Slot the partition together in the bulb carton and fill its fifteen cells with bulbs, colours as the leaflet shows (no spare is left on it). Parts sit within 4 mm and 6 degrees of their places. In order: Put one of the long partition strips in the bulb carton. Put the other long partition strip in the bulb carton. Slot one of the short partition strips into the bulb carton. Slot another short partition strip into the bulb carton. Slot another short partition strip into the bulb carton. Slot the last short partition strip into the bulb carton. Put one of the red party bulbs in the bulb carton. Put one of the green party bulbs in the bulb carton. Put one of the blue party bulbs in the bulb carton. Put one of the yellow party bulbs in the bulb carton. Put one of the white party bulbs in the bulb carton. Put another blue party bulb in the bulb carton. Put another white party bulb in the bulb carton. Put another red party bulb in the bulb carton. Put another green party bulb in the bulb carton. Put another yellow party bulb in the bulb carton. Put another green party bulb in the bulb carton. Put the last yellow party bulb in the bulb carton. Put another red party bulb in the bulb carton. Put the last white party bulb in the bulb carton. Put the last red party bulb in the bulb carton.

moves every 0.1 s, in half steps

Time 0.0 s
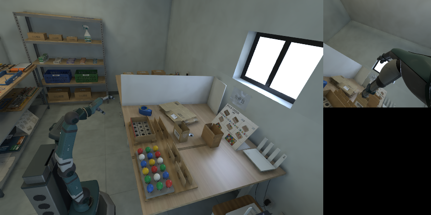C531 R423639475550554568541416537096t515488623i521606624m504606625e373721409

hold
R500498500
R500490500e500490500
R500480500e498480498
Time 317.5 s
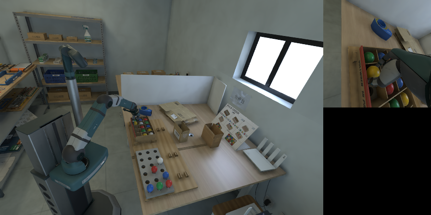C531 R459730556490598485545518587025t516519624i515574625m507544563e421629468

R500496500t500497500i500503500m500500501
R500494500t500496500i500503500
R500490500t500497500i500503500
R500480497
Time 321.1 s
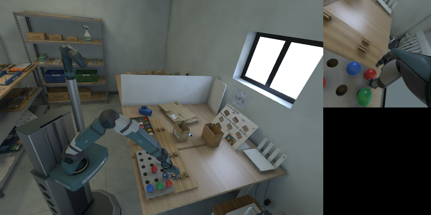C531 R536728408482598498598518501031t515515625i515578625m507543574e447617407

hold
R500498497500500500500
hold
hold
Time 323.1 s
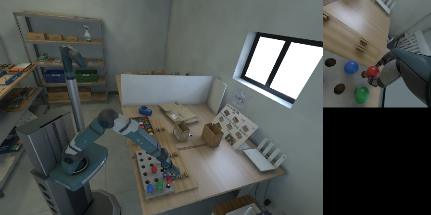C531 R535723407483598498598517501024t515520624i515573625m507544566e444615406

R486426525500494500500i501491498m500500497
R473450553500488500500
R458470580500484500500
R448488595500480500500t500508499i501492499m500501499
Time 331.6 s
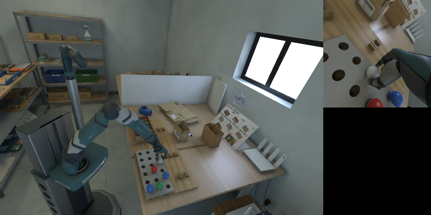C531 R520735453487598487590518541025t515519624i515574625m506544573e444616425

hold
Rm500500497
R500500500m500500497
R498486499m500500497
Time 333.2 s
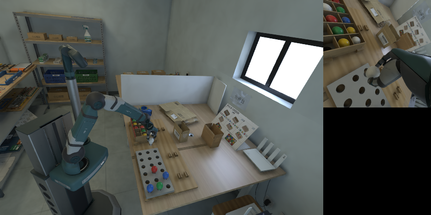C531 R498711484491598484575518564025t515519624i515574626m506545563e424606429

R428500599500474500500
R428500599500474500500
R428500599502476501500
R427500598502476501500
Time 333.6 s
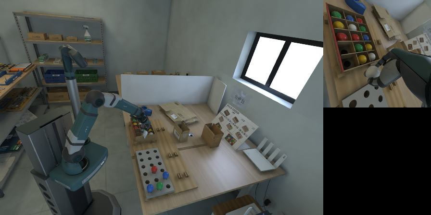C531 R484711504494598482561518577025t515519624i515574626m506545563e420606435

R428500597500476500500
R430500598500476500500
R432504592502478501500
R443518573503484500500
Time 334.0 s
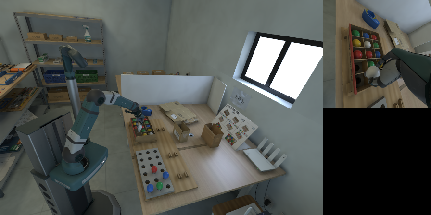C531 R471712523497598481548518586025t515519624i515574626m506545563e418609443

R459532552503490500500
R478538529502494501500
R490536512
R496524502
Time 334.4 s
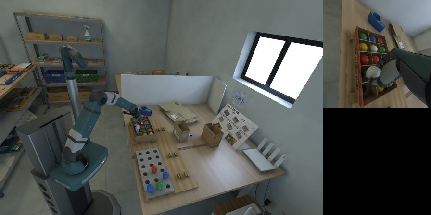C531 R467719528497598481544518588025t515519624i515574626m506545563e419612449

hold
hold
hold
R500512500
R502526501499500502500
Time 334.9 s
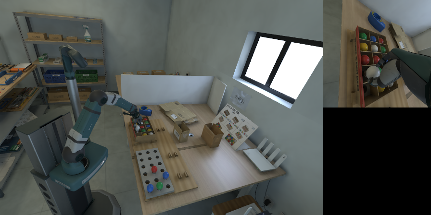C531 R467721528498598482545517588025t515519624i515574626m506545563e419613450

R502538501
R502540501
R500534500
R500522500
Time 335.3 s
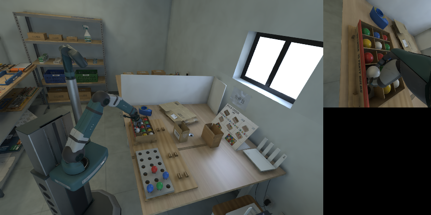C531 R467729528497598481545519588025t515519624i515574626m506545563e422616454

R498510499
hold
R500500500
hold
R500500500t500506499i500495499
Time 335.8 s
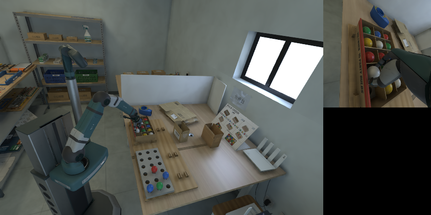C531 R467730528497598481545518588025t515519624i515573626m506545563e422617454

Rt500502500i500498500
R500498500t500499500i500501500
Rt500497500i500503500
R500496500t500496500i500504500
R500496500499500502500
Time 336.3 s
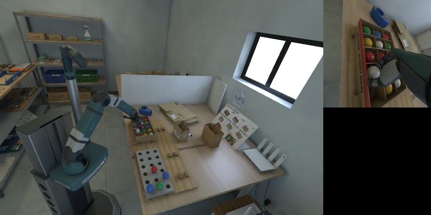C531 R467730528497598481545518588028t515518624i515575625m506545563e422617454

R500492500t501496500i501504500
R498480499
R501466493t501497500
R512464471500504500500t501499500i500502500m500500501
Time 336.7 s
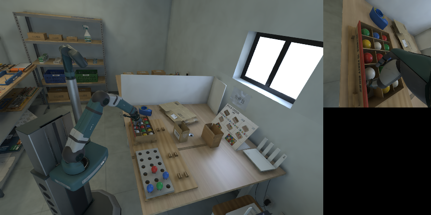C531 R467725528497598480545519587033t515514624i516579625m506545563e421615452

R527468447500510500500t500501500i499500500m500499505
R538480422500514500500m500498507
R545492404498516499500m500498508
R549500397498518499500m500500506
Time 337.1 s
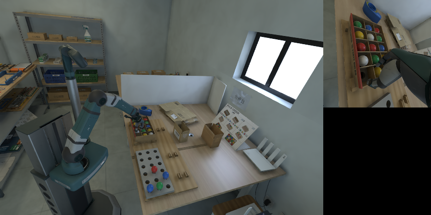C531 R474721513495598481553519583031t516515624i515579625m506543569e420610443

R551502394498520499500m500501504
R551500394500520497500m500501503
R551500394500520497500
R552502392498522499500
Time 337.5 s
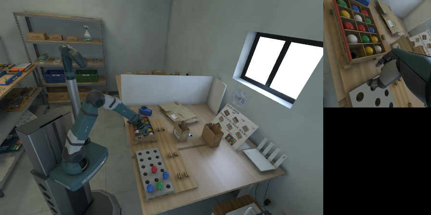C531 R484721491494598482565518574031t516515624i515579625m506544574e421606434

R552502392498522499500
R552500392498522499500
R551500391498522499500
R552502389498524499500
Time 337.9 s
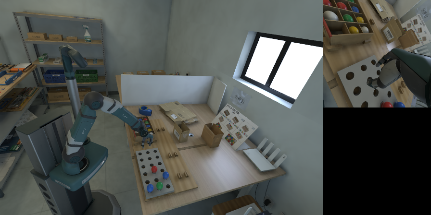C531 R494721470492598482576518562031t516515624i515579625m506544574e423604426

R552502389498524499500
R552504392498524499500
R551508394498524499500
R549518400498522499500
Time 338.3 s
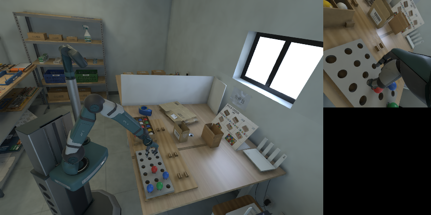C531 R504723448489598483586518547031t516515624i515579625m506544574e426604420

R543528410498520499500
R531528432498514499500
R520522454498508499500
R511510475498504499500
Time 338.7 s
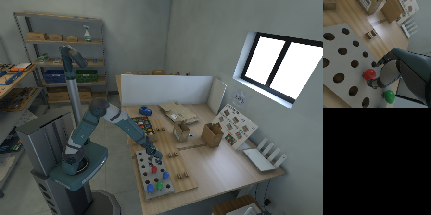C531 R510728434488598484591518537031t516515624i515579625m506544574e432607416

hold
R501500496
hold
hold
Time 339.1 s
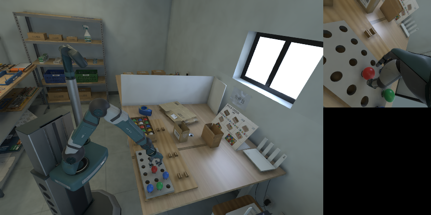C531 R511728433488598483591517537031t516515624i515579625m506544574e433607416

hold
R498514499
R497528500t499505500i500495500
R497534500
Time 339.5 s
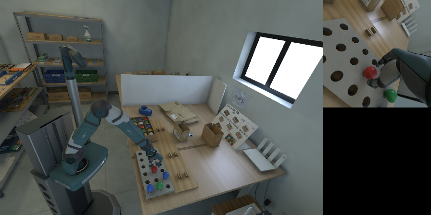C531 R510732433488598483591517537028t515517624i515576626m506544574e434608416

R499530502t500505500i501495500
R498518499t500504500i500494500
R500508500t501500500i500499500
Rt501504499i501495499m500500499
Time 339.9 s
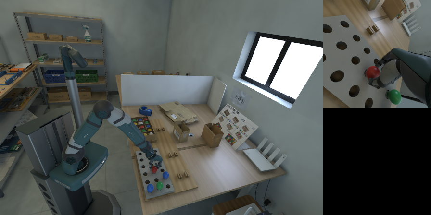C531 R510735433488598483591517537026t515518625i515574626m506544574e437610417

Rt501508499i501492499m500500497
hold
Rt501509499m500500497
R498500499m500500497
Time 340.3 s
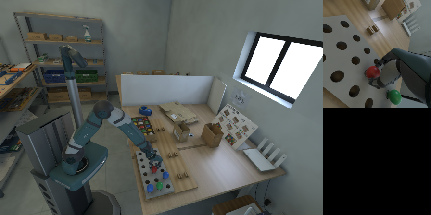C531 R510735433488598483591517537025t515519624i515573626m506544571e437610417

R498486499m500500497
R498466499m500500497
R500438500
R499418502t500508499i501492498m500500497
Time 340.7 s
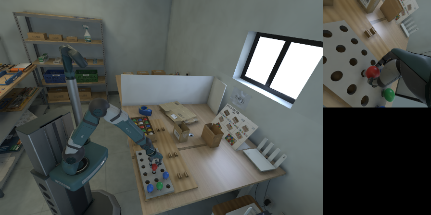C531 R510726433488598483591517537025t515519624i515573626m506544568e432607416

R495416509500498500500
R489426522500494500500
R477446549500488500500m500500497
R464468577499480502500
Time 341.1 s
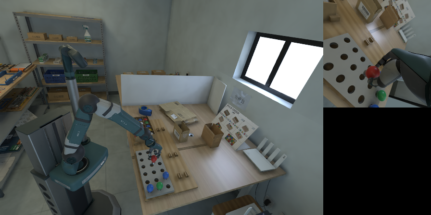C531 R507712440490598483589517543025t515519624i515573625m506544564e421602415

R454486594500476503500
R451496603500474500500m500501499
R449500606500472500500
R448500608500472500500
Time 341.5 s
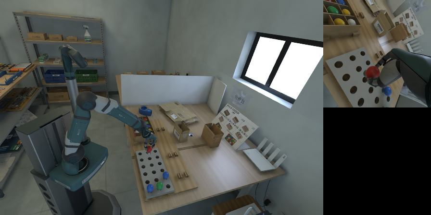C531 R497711460493598480579518559025t515519624i515573625m506545563e417601419

R446500609502474501500
R445502611502474501500
R445502611500472500500
R445502611500472500500
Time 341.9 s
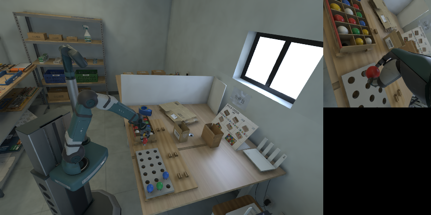C531 R487711482497598479565518574025t515519624i515573625m506545563e416602425

R446500609502474501500
R445500608502476501500
R445502608503476500500
R447506602501478498500
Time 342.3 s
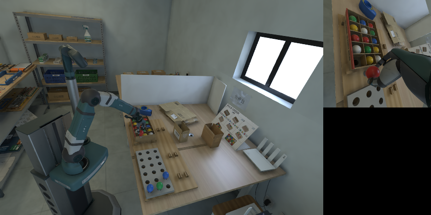C531 R476711504500598479551518584025t515519624i515573625m506545563e416604433

R457518581500482500500
R469532558500488500500
R483540533
R491538513
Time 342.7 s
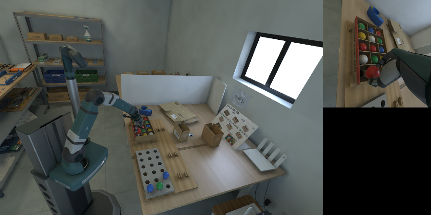C531 R471718514502598479545518588025t515519624i515573625m506545563e418608441

R495524503
R497508500500500500500
hold
hold
R502512501
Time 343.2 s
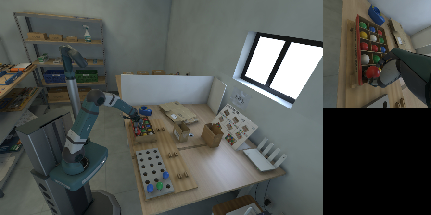C531 R471720514501598479544518588025t515519624i515573625m506545563e418609443

R503526503499500502500
R503538503
R502542501499500502500
R500534500
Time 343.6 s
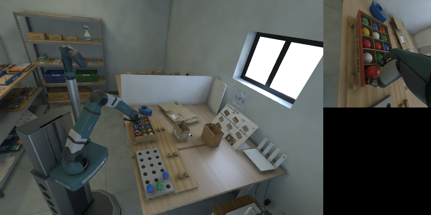C531 R472727515501598478544519588025t515519624i515573625m506545563e421612446

R500522500
R500510500
hold
hold
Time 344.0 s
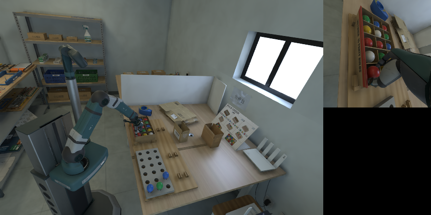C531 R472730515501598478544519588025t515519624i515573625m506545563e422613448

hold
hold
hold
Rt501506499i501495499
R500500500t500502500i500498500
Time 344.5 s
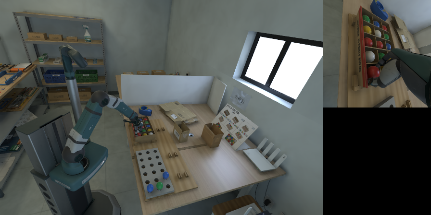C531 R472730515501598479544519588025t515519624i515573625m506545563e422613448

R500498500t500499500i500501500
Rt500497500i500503500
R500496500t500497500i500503500
R500492500t500499500i500501500
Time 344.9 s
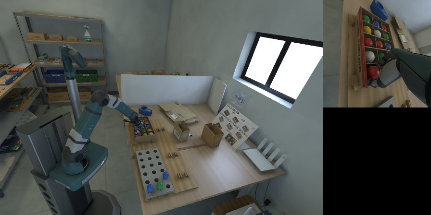C531 R472729515501598478544519588028t515517625i515575625m506545563e422613447

R498480499t499493500i500508500m500500502
R500468497t500481499i500520500m500499506
R506452487502504501500t500474499i500526500
R515442473504512501500i501520499m500500506
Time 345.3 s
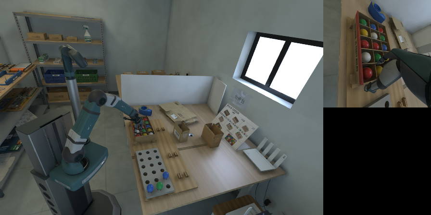C531 R472721513500598479547519587060t515496625i515598626m506544568e420610444

R525444453508520499500t500487498i501512498m500500506
R533456436510526498500
R538470427513528498500
R540480426514530496500t500499500i500504499
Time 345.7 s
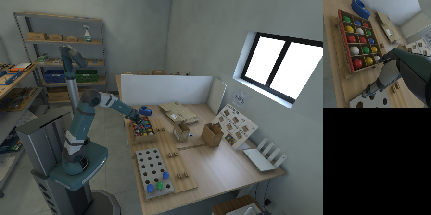C531 R479713500498599488562511577070t515488623i515602625m506544573e416604433

R538484425514530496500m500500501
R538484425513530498500
R538486427511528496500
R536486430508526497500
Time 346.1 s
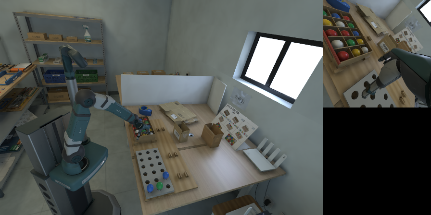C531 R486710486499600498578502563072t515488623i515605624m506544574e413601425

R530490444507520498500
R521492460504514498500
R513496479
hold
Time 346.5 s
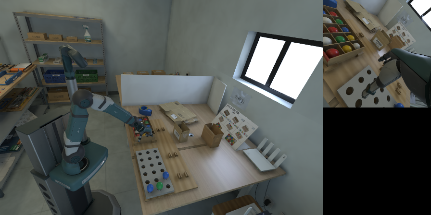C531 R490708479500600500583500556072t515488623i515605624m506544574e412600421

hold
hold
hold
hold
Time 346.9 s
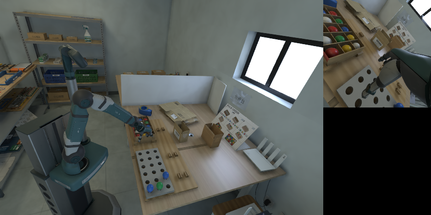C531 R490708479500600500583500556072t515488623i515605624m506544574e412600421

hold
hold
hold
hold
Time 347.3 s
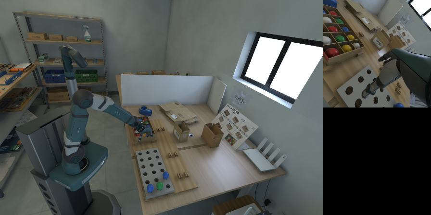C531 R490708479500600500583500556072t515488623i515605624m506544574e412600421

hold
hold
hold
hold
